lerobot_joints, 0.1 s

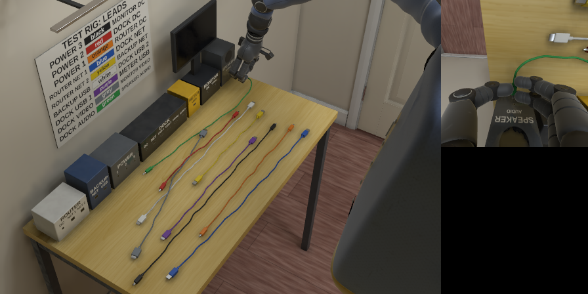R joints 78 52 -117 56 -42 11 13, 872 -707 48, 22 2 -98, 0 100 2, 1, tips 0 -14 158, 15 8 160, -15 11 161. Torso joints 923. Base. Camera -13 810 1370, 39 -61 -69, -84 -55 0
{"j1.pos": 77.9, "j2.pos": 52.2, "j3.pos": -117.1, "j4.pos": 56.1, "j5.pos": -41.8, "j6.pos": 11.1, "j7.pos": 12.8, "grip.pos": 1, "thumb_x.pos": 0.0, "thumb_y.pos": -13.5, "thumb_z.pos": 158.5, "index_x.pos": 15.2, "index_y.pos": 8.4, "index_z.pos": 160.0, "middle_x.pos": -15.2, "middle_y.pos": 11.4, "middle_z.pos": 161.3, "t1.pos": 922.9, "forward.pos": 0.0, "left.pos": 0.0, "turn_left.pos": 0.0}

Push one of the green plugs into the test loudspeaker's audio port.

{"j1.pos": 77.8, "j2.pos": 51.9, "j3.pos": -117.4, "j4.pos": 55.5, "j5.pos": -41.5, "j6.pos": 11.7, "j7.pos": 11.4, "grip.pos": 0, "thumb_x.pos": 0.0, "thumb_y.pos": -7.2, "thumb_z.pos": 155.4, "index_x.pos": 15.2, "index_y.pos": 3.6, "index_z.pos": 156.9, "middle_x.pos": -15.2, "middle_y.pos": 3.8, "middle_z.pos": 157.2, "t1.pos": 922.9, "forward.pos": 0.0, "left.pos": -0.1, "turn_left.pos": 0.0}
